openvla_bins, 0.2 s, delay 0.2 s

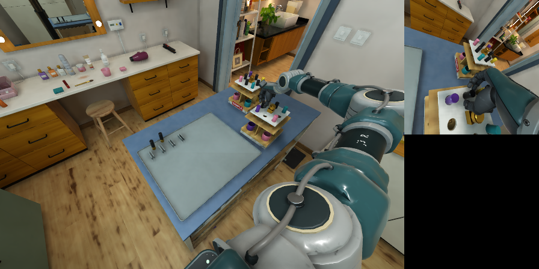R 329 -170 816, 0 64 77, -6 -76 64, 31, tips 15 24 124, 23 69 126, 7 70 125, -10 40 65, -22 40 57. Base. Head -39 48. Camera 712, 1 -65 -76

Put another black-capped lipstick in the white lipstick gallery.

125 118 116 126 129 130 81 128 128 128 128 128 128 128 128 128 128 128 128 128 128 128 128 128 128 128 128
